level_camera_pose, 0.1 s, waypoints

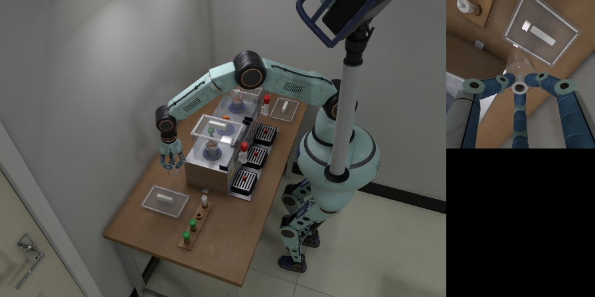R -226 1179 1045, 0 100 0, -93 0 35, 16, tips 0 -17 146, 14 8 145, -14 7 146. Base. Camera 2078, -1 72 69, 100 2 0
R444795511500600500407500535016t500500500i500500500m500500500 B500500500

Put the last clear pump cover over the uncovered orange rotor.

R444794511500600500407500535001t500508496i492494496m508494496 B511489500
